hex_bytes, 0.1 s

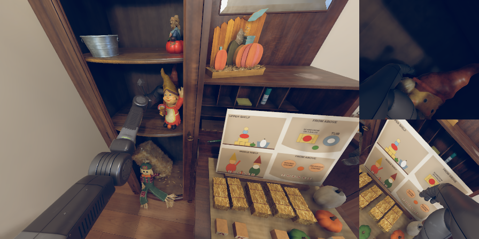R 411 255 114, 0 100 0, -7 0 100, 96, tips 15 -12 123, 21 106 124, 4 106 125, -13 107 122, -28 104 102. L -42 268 667, 95 0 31, 31 0 -95, 96, tips 15 18 119, 21 -112 121, 4 -113 122, -13 -113 118, -28 -110 99. Base. Camera 540, -1 59 81, 100 1 0

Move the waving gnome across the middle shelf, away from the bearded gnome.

8008008008008008000008008008008008008008008008008008008008008008008158077F1800800800000800800800800800800800800800800800800800800800800800800
